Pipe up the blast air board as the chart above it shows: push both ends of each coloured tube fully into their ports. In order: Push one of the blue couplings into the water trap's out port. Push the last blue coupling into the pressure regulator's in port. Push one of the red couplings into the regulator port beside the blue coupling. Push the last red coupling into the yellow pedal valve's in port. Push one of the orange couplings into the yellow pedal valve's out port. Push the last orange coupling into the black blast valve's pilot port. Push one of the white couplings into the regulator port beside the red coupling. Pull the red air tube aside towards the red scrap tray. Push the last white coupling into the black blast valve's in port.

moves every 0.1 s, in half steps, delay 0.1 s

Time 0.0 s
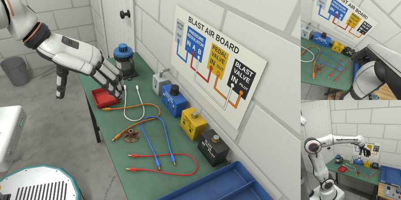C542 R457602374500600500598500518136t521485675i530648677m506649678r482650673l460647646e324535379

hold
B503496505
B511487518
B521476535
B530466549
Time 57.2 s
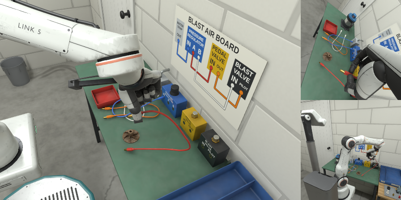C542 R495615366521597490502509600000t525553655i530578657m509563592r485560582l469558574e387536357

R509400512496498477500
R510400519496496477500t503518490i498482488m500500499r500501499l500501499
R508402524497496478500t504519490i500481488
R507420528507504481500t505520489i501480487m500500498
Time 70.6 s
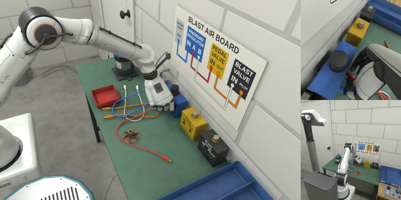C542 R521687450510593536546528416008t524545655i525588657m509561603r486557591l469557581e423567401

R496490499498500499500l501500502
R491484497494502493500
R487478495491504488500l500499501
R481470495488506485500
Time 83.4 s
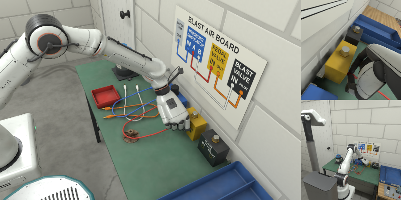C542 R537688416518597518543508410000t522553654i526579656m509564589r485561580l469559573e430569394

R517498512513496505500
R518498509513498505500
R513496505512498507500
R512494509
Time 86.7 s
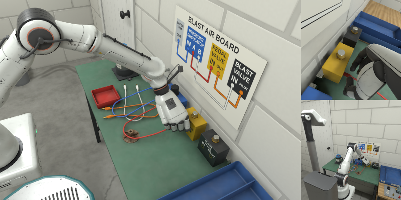C542 R536683415521595523544512411008t524545655i525588657m509562605r486557594l469557582e426563390

R477474494488504485500
R484482496493502491500
hold
hold
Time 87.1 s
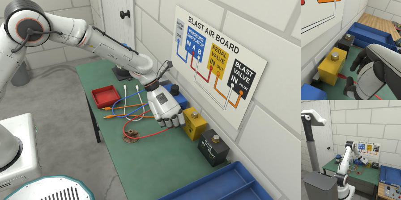C542 R532678414531594515543500410008t524545655i525588657m509562605r486557594l470556584e420558391

hold
R482488498499490502500t501498500i500501500
R465476498497478501500
R460472498496470501500t500499500
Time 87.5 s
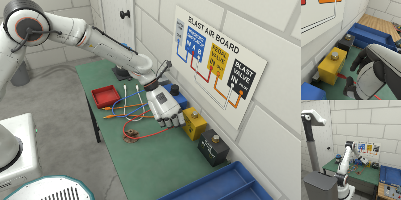C542 R530677414530594515546500411009t524545655i525588657m509562605r486557594l470556584e419557391

R463476501495466502500
R465482502495464502500
R467484503495462502500
R467486503495462502500
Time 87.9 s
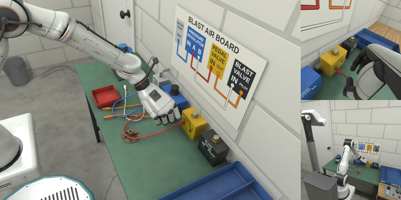C542 R522672414525595519566497425010t524544655i525589657m509562605r486557594l470556584e410549386

R468486505496464501500
R468488505496464501500
R468490507497464501500
R468490507497462501500
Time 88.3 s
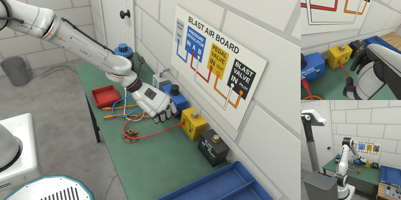C542 R515670416519596521585495447010t524544655i525589657m509562605r486557594l470556584e403544380

R468492507497464501500
R468492507497464501500
R468494507497464501500
R468494507499464502500
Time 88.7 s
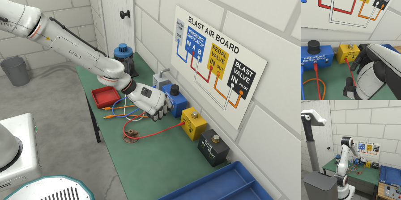C542 R508668418512597522596494473010t524544655i525589657m509562605r486557594l470556584e398540376

R464494510501462503500
R459496513507464505500
R457498512511466506500
R460500511511466506500
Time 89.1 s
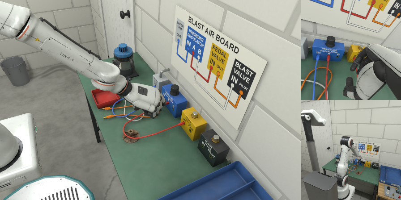C542 R500667421504597525600496500010t524544655i525589657m509562605r486557594l470556584e393538372

R464500510505464504500
R469504510501464503500
R471502511500466500500
R473502509500466500500
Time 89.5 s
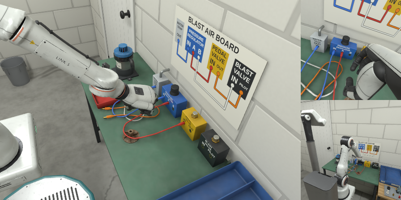C542 R491668424494596529596498527010t524544655i525589657m509562605r486557594l470556584e393538370

R475502510500464500500
R475504510500464500500
R474504512500464500500
R476502513498466499500
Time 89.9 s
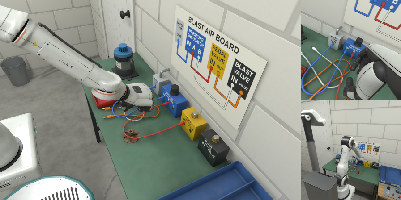C542 R485668426488596525586497551010t524544655i525589657m509562605r486557594l470556584e395539369

R477504511498466499500
R475506510500464500500
R477506511500464500500
R477506511499466502500
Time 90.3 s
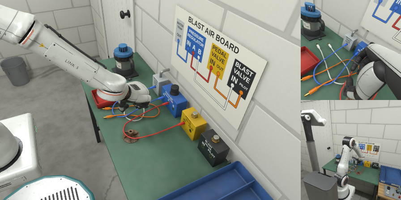C542 R480669429483597520569497572010t524544655i525589657m509562605r486557594l470556584e398540370

R479506511500466500500
R477508511500464500500
R479508511499464502500
R477510511499464502500
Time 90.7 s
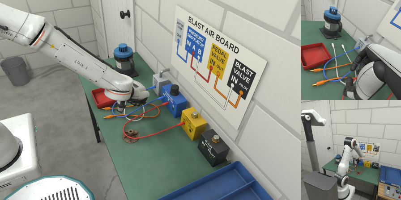C542 R475671431479597514547498588010t524544655i525589657m509562605r486557594l470556584e403542371

R479510511501466503500
R479512510501466503500
R479512510500466500500
R479514510500464500500
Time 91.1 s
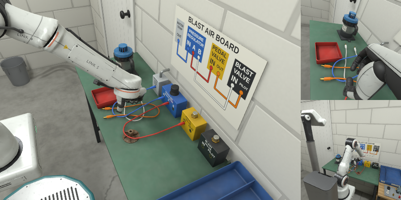C542 R470674433475597507522499598010t524544655i525589657m509562605r486557594l470556584e410546374

R479516511499464502500
R479520510499466504500
R479524510499468504500
R479534510500476506500
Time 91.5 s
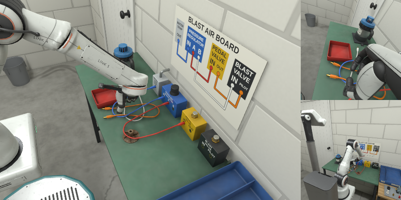C542 R466678435473596499495500600010t524544655i525589657m509562605r486557594l470556584e415550378

R482540508499488508500
R488528504498494506500
hold
hold
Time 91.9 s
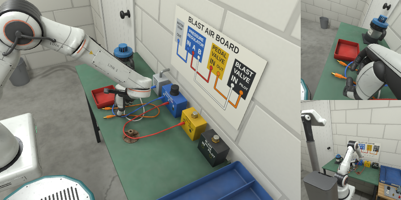C542 R462685437470595494482500598010t524544655i525589657m509562605r486557594l470556584e421556382

hold
R482512496502500501500
R465524496502496501500
R463532497
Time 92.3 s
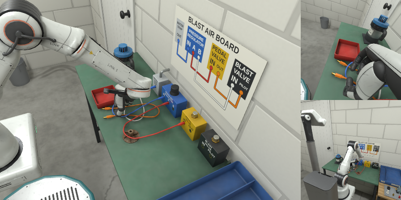C542 R461686437469595494482500598010t524544655i525589657m509562605r486557594l470556584e421556382

R469534497500496500500
R482532498
R490528498
R496526499
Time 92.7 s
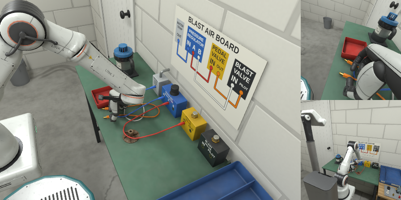C542 R454693436469595494479500598010t524544655i525589657m509562605r486557594l470556584e423557384

R497524497
R499514497
hold
Ri499501500
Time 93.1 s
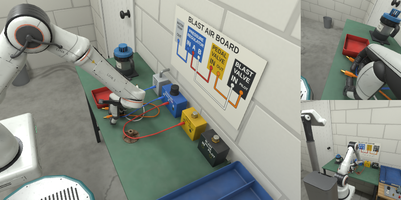C542 R454698436469595494479499598010t525544654i525589656m509562605r486557594l470556584e425559384

hold
Rt500502501i500498501
R500500500t500504501i501496501
hold
